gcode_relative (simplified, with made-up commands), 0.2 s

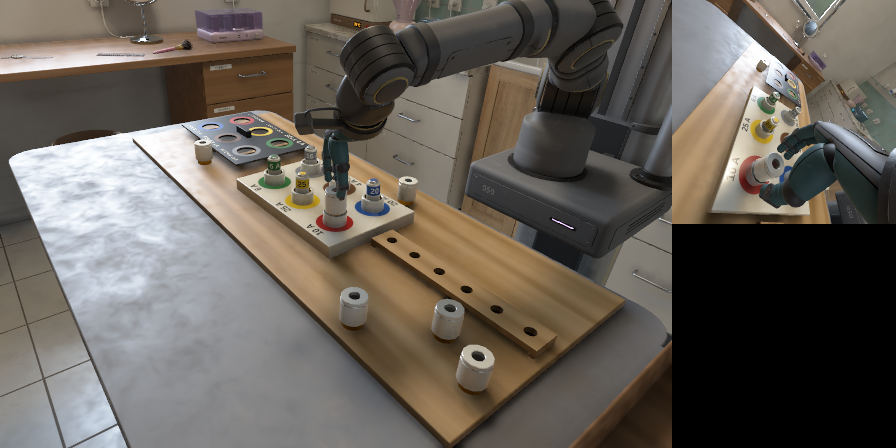R 548 -63 108, 0 0 -100, -45 -89 0, 44, tips 13 11 104, 20 68 105, 5 68 105. Base. Camera 938 408 408, -55 -66 -52, -78 62 4

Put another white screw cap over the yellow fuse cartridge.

G91 G1 X14.4 Y25.4 Z0.8 A0.1 B0.0 C15.2 S44.3
